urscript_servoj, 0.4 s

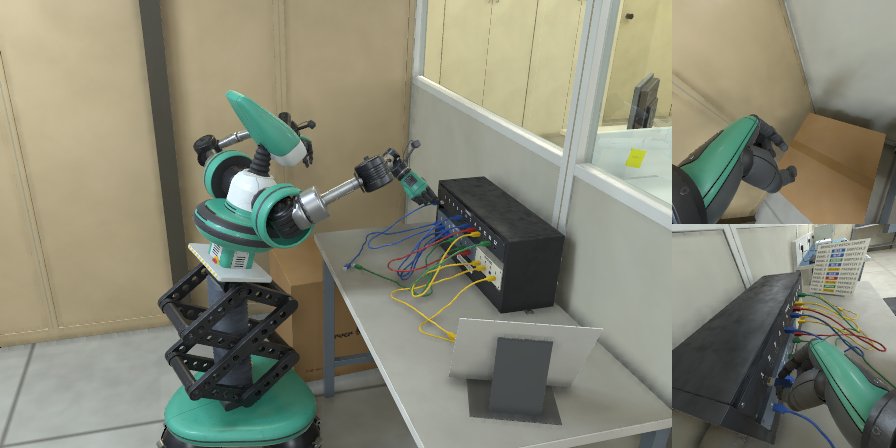R joints 138 23 -120 84 -108 102 -3, 678 -225 954, 68 -21 -71, -34 -94 -5, 1, tips 11 36 124, 16 60 125, 7 45 63, -10 43 56, -22 42 51. L joints 107 88 -63 129 -108 92 -99, 490 345 962, 14 -17 -98, -76 -65 0, 14, tips 15 -27 124, 15 -68 126, 6 -43 74, -10 -40 66, -21 -39 59. Torso joints 117. Base. Camera -694 -1768 1776, 48 77 -41, 85 -53 0
servoj([2.4037, 0.4096, -2.0966, 1.4706, -1.8924, 1.7835, -0.0573]) # right
rq_move(252) # right
set_thumb([0.011, 0.036, 0.124]) # right
set_index([0.016, 0.060, 0.125]) # right
set_middle([0.007, 0.045, 0.063]) # right
set_ring([-0.010, 0.043, 0.056]) # right
set_little([-0.022, 0.042, 0.051]) # right
servoj([1.8610, 1.5352, -1.0995, 2.2456, -1.8932, 1.6143, -1.7267]) # left
rq_move(218) # left
set_thumb([0.015, -0.027, 0.124]) # left
set_index([0.015, -0.068, 0.126]) # left
set_middle([0.006, -0.043, 0.074]) # left
set_ring([-0.010, -0.040, 0.066]) # left
set_little([-0.021, -0.039, 0.059]) # left
set_torso([0.117])
set_base([0.000, 0.000, 0.0000])

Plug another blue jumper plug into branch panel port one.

servoj([2.3899, 0.3975, -2.0890, 1.4265, -1.8830, 1.7847, -0.0419]) # right
rq_move(255) # right
set_thumb([0.014, 0.047, 0.120]) # right
set_index([0.018, 0.048, 0.121]) # right
set_middle([0.007, 0.044, 0.063]) # right
set_little([-0.021, 0.041, 0.051]) # right
set_thumb([0.015, -0.026, 0.124]) # left
set_base([0.000, 0.000, 0.0003])
